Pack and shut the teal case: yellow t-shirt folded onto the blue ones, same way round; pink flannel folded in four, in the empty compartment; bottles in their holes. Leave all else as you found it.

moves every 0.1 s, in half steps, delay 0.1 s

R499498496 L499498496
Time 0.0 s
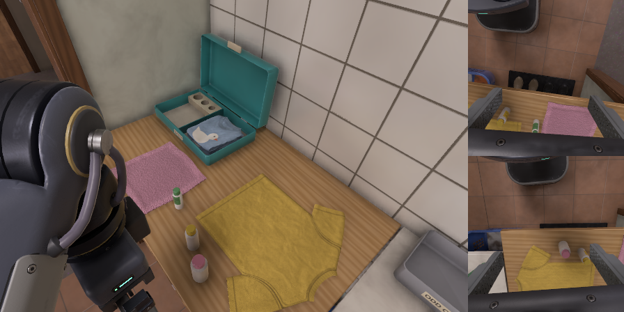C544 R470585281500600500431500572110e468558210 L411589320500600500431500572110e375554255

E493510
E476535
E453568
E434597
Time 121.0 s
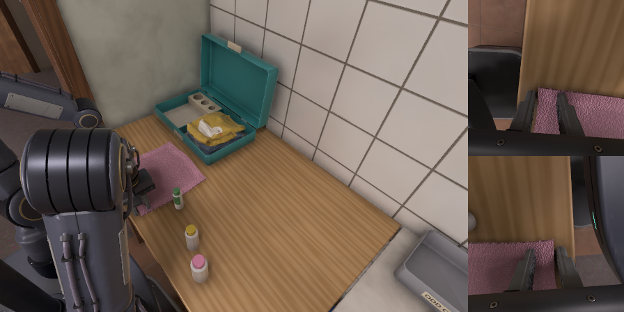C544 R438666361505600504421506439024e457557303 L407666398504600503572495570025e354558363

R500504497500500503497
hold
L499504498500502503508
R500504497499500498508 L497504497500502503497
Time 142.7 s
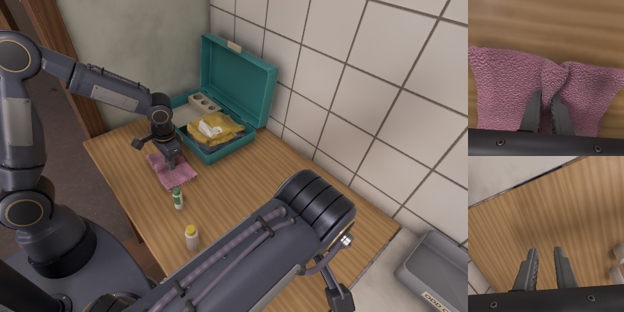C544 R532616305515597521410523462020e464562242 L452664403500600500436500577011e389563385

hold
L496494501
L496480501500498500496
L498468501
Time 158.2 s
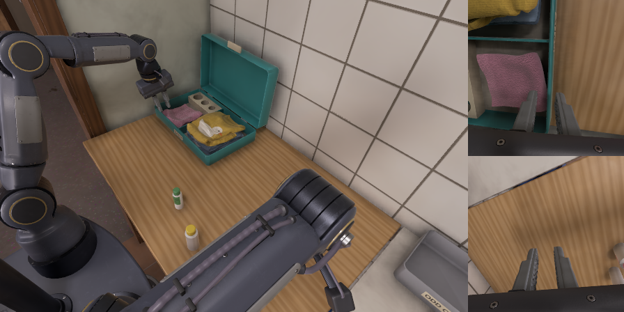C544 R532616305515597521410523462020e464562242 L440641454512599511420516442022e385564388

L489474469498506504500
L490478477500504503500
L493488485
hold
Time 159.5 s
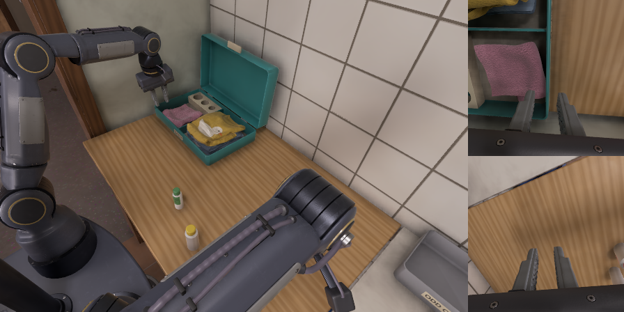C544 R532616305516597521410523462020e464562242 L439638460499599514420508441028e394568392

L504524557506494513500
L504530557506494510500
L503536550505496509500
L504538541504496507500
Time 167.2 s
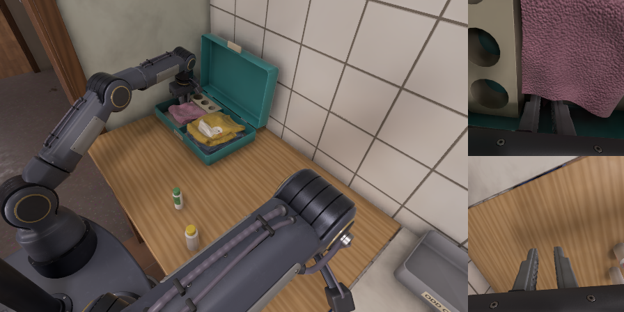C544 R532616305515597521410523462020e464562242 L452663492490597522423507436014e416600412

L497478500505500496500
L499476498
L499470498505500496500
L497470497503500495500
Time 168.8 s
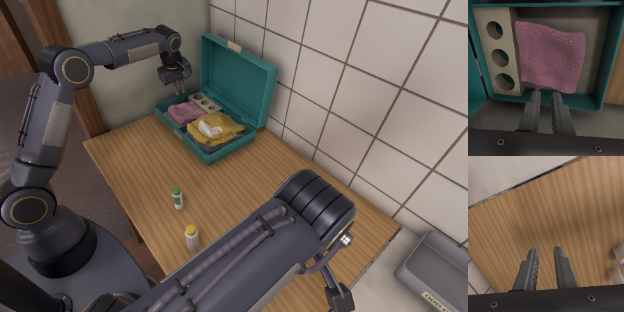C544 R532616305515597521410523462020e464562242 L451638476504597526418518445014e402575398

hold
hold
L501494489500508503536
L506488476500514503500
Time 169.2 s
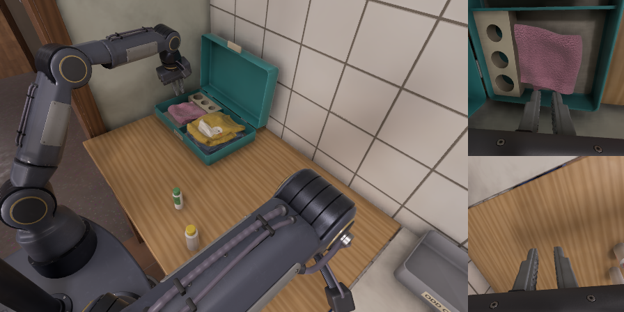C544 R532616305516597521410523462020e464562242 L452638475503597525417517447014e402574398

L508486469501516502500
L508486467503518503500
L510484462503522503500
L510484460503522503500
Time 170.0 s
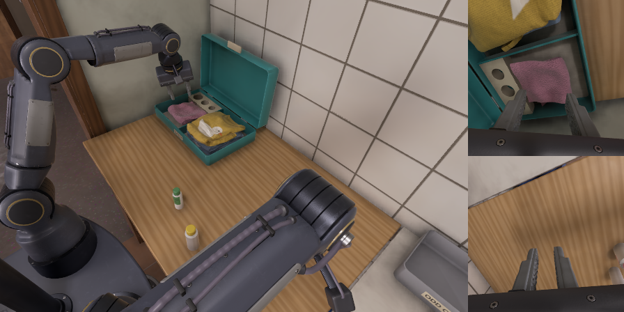C544 R533617305515597521410523462020e464562242 L457631458507596528403513478050e396566388

L510482444502530506500
L511482440502530506500
L510482438502530506500
L512484437502532506500
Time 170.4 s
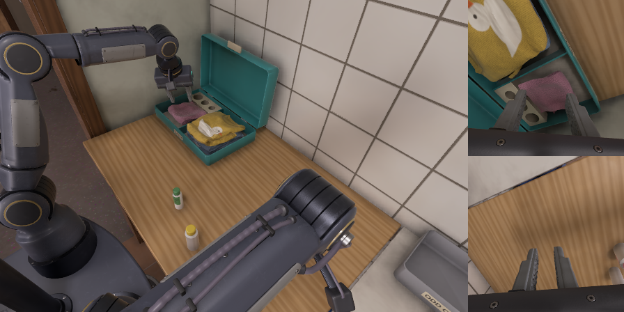C544 R532616305515597521410523462020e464562242 L459627445509596528400509501050e391562383

L512486434504534507500
L511486433502534506500
L509488428502536506500
L509492428502534506500
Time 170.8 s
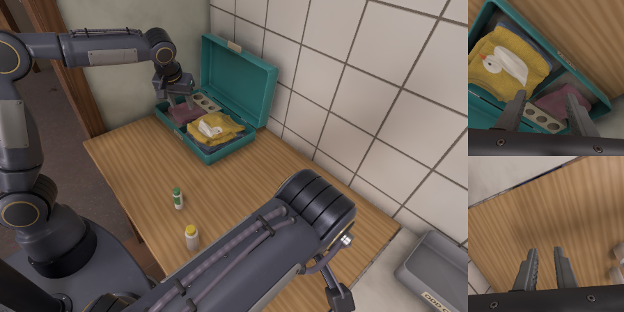C544 R533616305515597521410523462020e464562242 L462625430512595528404504527050e386559378

L510494426504536505500
L510496426504536502500
L508498424506536498500
L510498423505536493500
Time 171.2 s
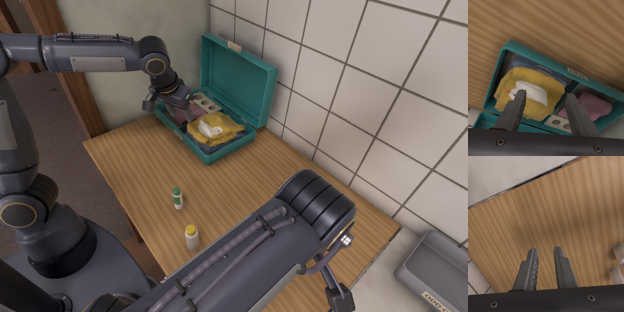C544 R533617305515597521410523462020e464562242 L465624414518594528415501552050e380557374

L509498418505536490500
L507498420505536490500
L504498419505536490500
L503498418505536490500
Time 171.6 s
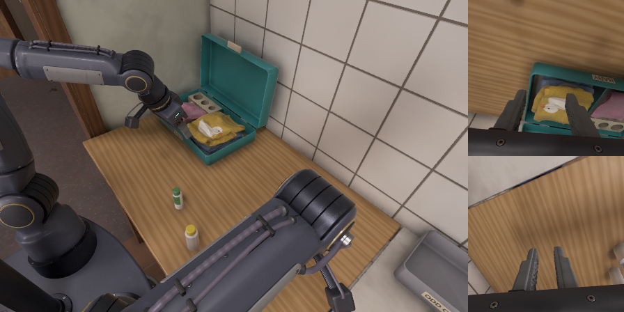C544 R533617305515597521410523462020e464562242 L467624396532591525432503574050e372557371

L502498416505536493500
L503498415505536493500
L503500418503534492500
L502500416503534492500
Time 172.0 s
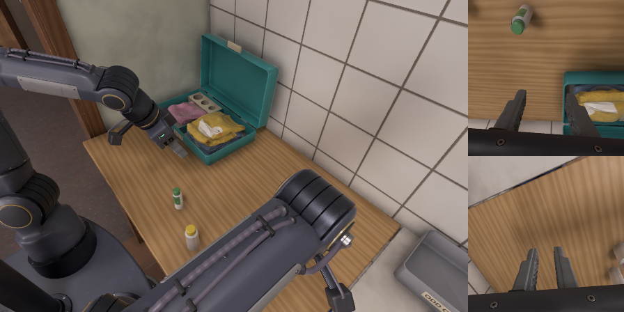C544 R533617305515597521410523462020e464562242 L468624378543588518455503589050e366557369

L502500416505532493500
L503498418506532492500
L503498421503532492500
L503500421503532492500
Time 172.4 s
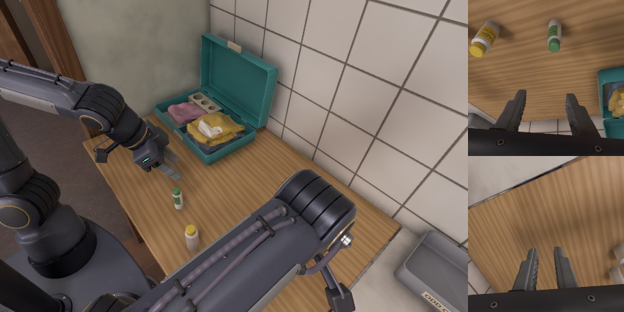C544 R532616305515597521410523462020e464562242 L469624360552585510478502598050e363557368

L506502424503530492500
L507502423502528493500
L507508425500526494500
L508514427499526493500
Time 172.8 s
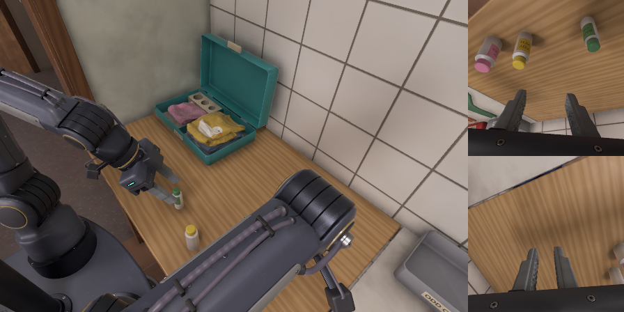C544 R532616305515597521410523462020e464562242 L470625343557582500500500600050e365556368

L508520430498524491500
L508522432499522493500
L507522438499522493500
L507524441498520494500
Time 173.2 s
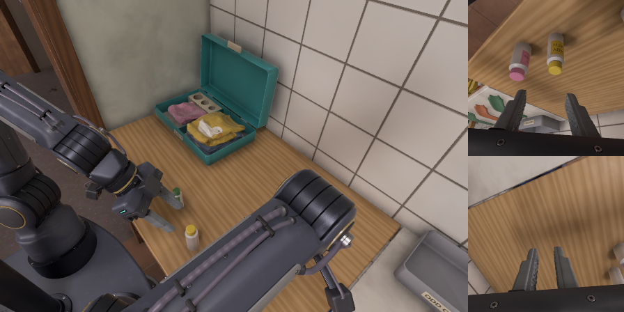C544 R533616305516597521410523462020e464562242 L472630328561579489517500598050e371555367

L505522448499518496500
L503518455499514496500
L501510473499508496500
hold
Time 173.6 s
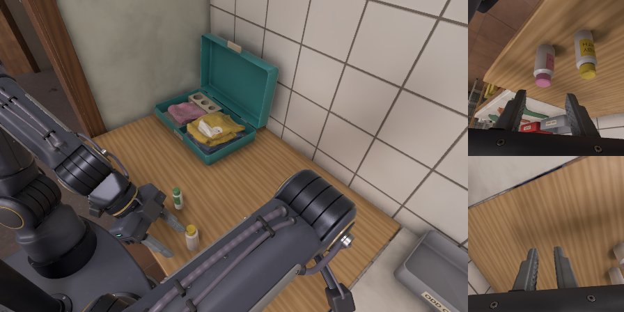C544 R533617305515597521410523462020e464562242 L474634319562577483527500596050e377555366

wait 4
L498498501
hold
hold
hold
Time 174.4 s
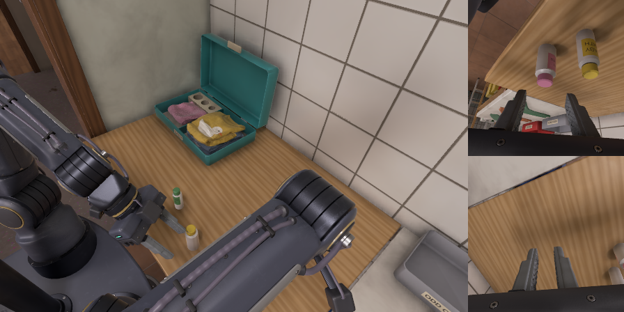C544 R533617305515597521410523462020e464562242 L474633319562576482527500596050e377555366

L507508499500500500492
L515516495
L519524494
L522528492
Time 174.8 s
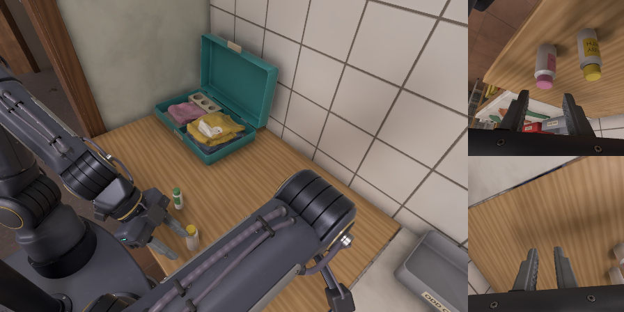C544 R533617305515597521410523462020e464562242 L477637318562577482527500596042e382555365

L525530492
L526530491500502500500
L525530492
L523530493
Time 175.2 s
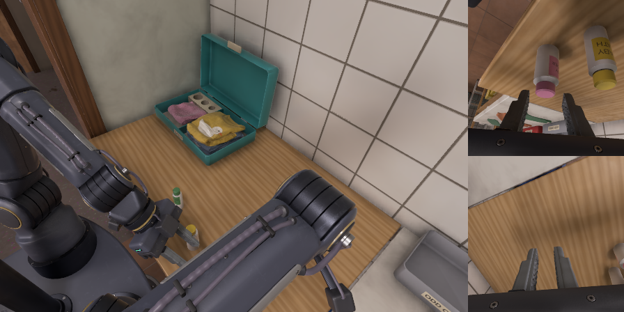C544 R533617305516597521410523462020e464562242 L483644316561577482528500596042e392555361

L519524494
L515518495
L506510498
hold
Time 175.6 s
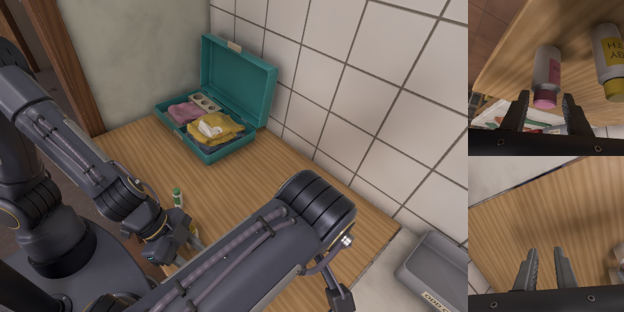C544 R533617305515597521410523462020e464562242 L486648315561577482528500596042e397556358

hold
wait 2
L498498501500500500496
hold
hold
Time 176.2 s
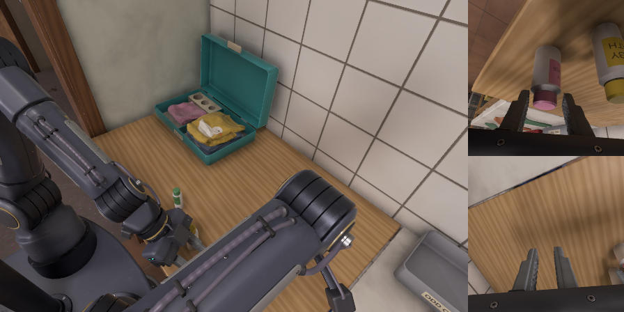C544 R533617305515597521410523462020e464562242 L486648315561577482528500596042e397556358

hold
hold
L497498500500500500496
hold
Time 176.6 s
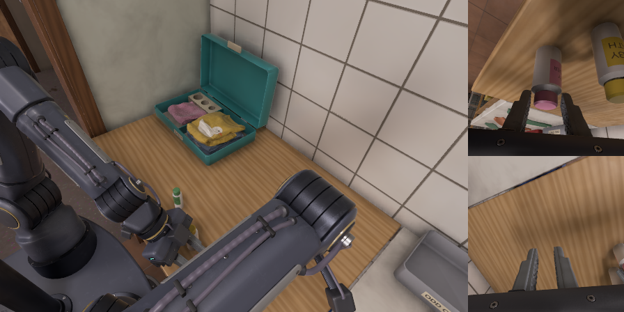C544 R533617305515597521410523462020e464562242 L486648315561577482528500596034e397556358

L497502500500500500496
hold
L497504500500500500496
hold
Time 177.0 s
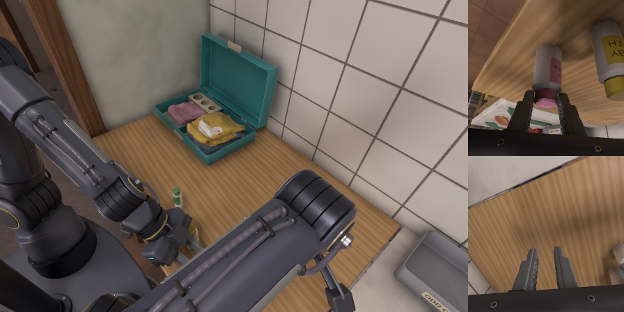C544 R533617305515597521410523462020e464562242 L486647315562576482528500596029e397556358

hold
L497506500501500502496
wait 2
L498486501
L498466501
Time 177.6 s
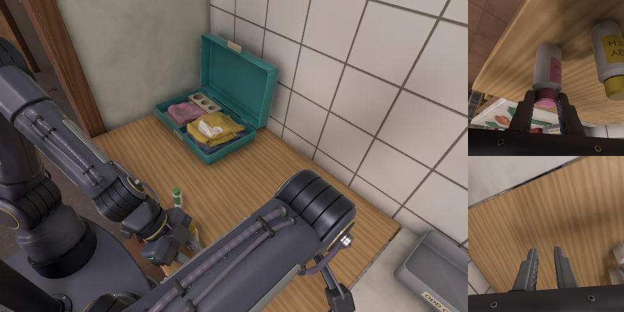C544 R533617305515597521410523462020e464562242 L486647315562577482528500596028e396556359

L498450501
L498446501
L498442501
L498444504
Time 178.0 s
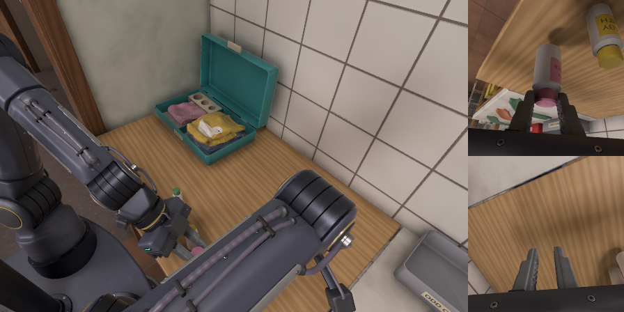C544 R533617305515597521410523462020e464562242 L487635316561577482528500596028e391556364

L497448505
L498456507500498500500
L499464514500490500500
L497468524500484500500
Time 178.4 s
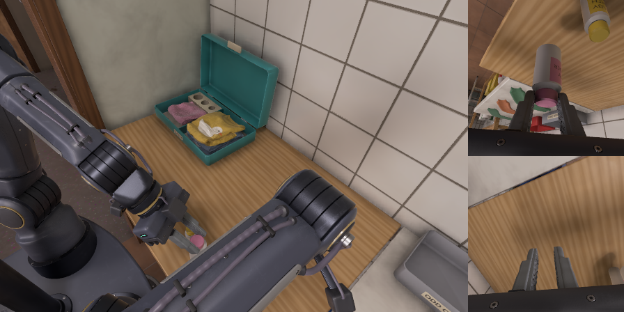C544 R533617305515597521410523462020e464562242 L487626318562577484525500597028e387555365

L494470539499478498500
L492474555499476498500
L486474570500476500500
L485476584501474502500
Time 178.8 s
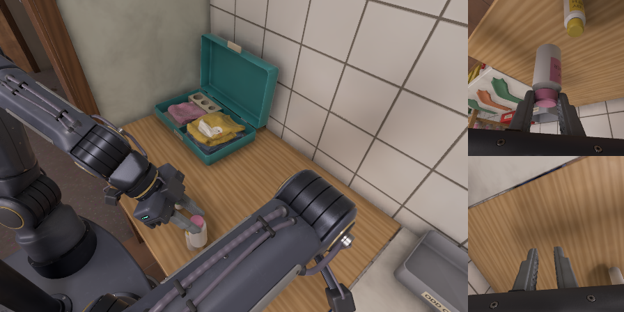C544 R533617305515597521410523462020e464562242 L485620329564577494508500600028e380555366

L485478595500474500500
L484480601502472499500
L483486602502472499500
L486490602500472500500
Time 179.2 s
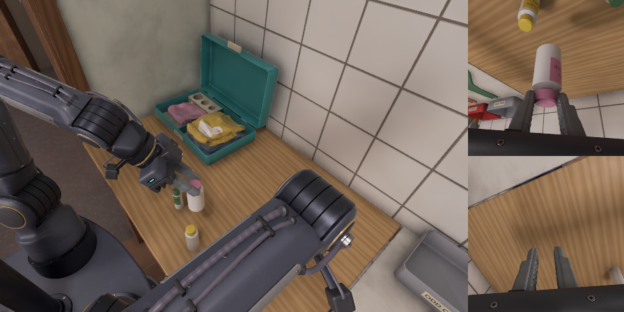C544 R533616305515597521410523462020e464562242 L482616351564577508488500599028e371556368

L487492598500472500500
L490496593502472499500
L489500591501470502500
L489500591501468502500
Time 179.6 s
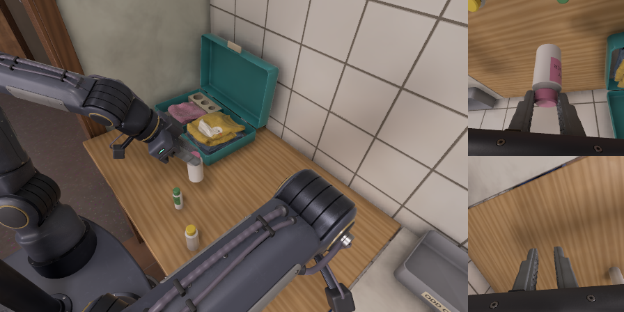C544 R532616305515597521410523462020e464562242 L480615372560577521467500594028e368556369

L492500592502468499500
L493502593502470499500
L493504593500470500500
L493504590500470500500
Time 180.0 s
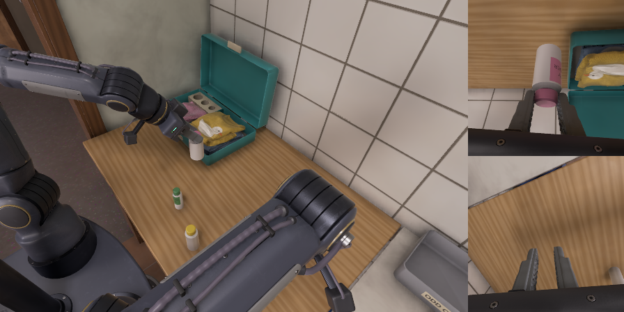C544 R533616305516597521410523462020e464562242 L479616392553577535445500584028e371556370

L493504590500470500500
L495504592502470499500
L494506587502470499500
L494506587502470499500
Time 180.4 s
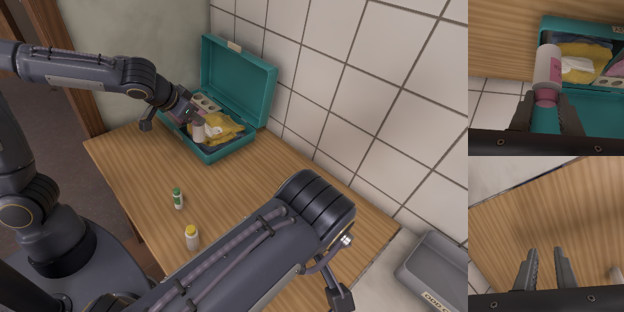C544 R533617305516597521410523462020e464562242 L478617412544577546428500569028e377557372

L495506589500470500500
L495506586500472500500
L494508585502472499500
L494506582502472499500
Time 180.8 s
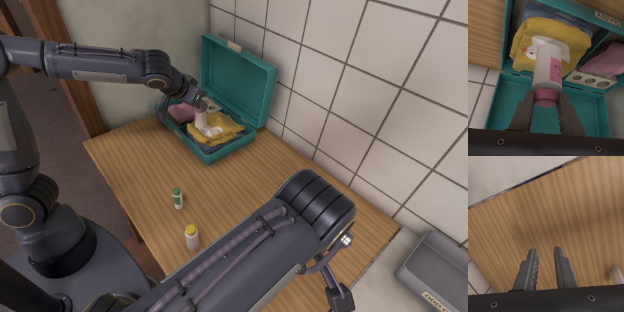C544 R533617305516597521410523462020e464562242 L477620432533577555414500552028e385558375

L496506578501474502500
L496508575501476502500
L496510572502478499500
L496510569502480499500
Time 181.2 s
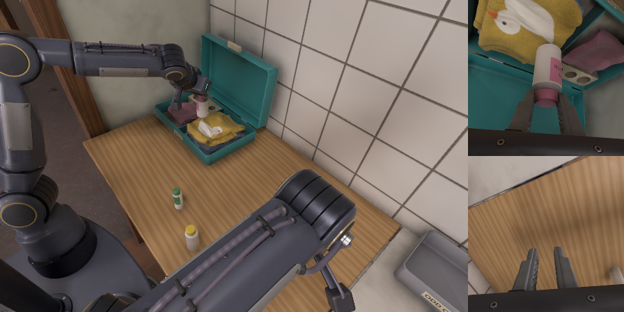C544 R533617305516597521410523462020e464562242 L477622449522577560406499535028e395561380

L498512568502482499500
L498512562500482500500
L497512561500482500500
L500514558502482499500
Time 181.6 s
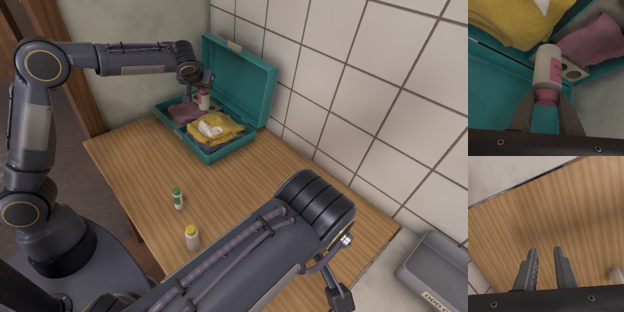C544 R533617305516597521410523462020e464562242 L477625463513577563402499521028e404567385

L500514552502484499500
L498512549500486500500
L498510547500486500500
L498510544502486499500
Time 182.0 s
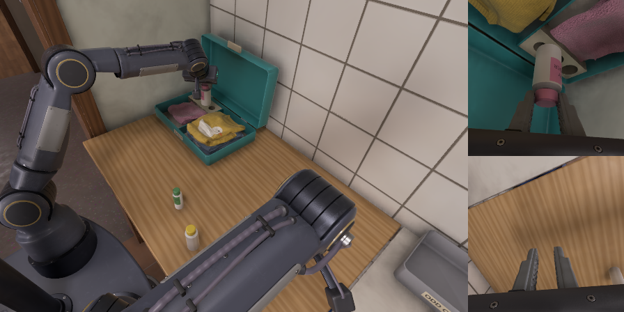C544 R533616305516597521410523462020e464562242 L477628475505577564400499509028e412574390

L500510537502488499500
L499508533500490500500
L499504520
hold
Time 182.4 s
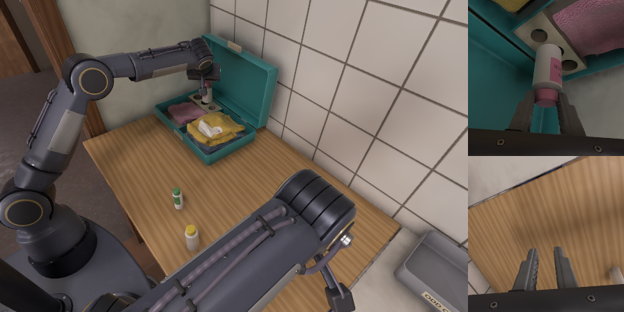C544 R533617305515597521410523462020e464562242 L477630482501577564400500502028e417579394

hold
hold
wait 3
L497498497
hold
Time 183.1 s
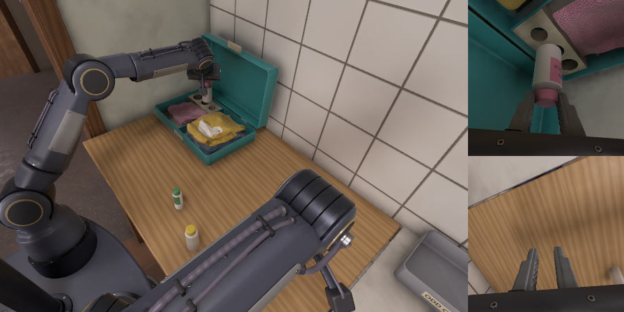C544 R533617305515597521410523462020e464562242 L477630482501577564400500502028e417579394

hold
hold
L489498512
L481500524
L476502534
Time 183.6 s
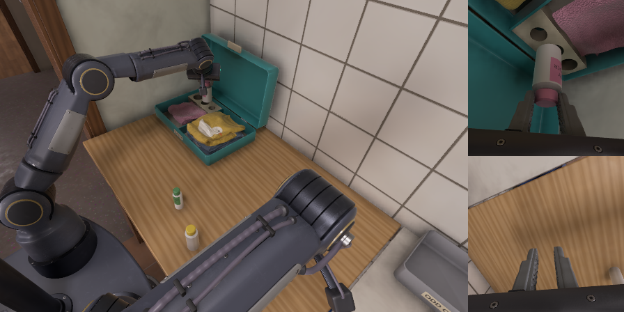C544 R533617305515597521410523462020e464562242 L476630483501577564400500502028e416579395

L475502538502500499500
L473502539
L472504538
L475506535
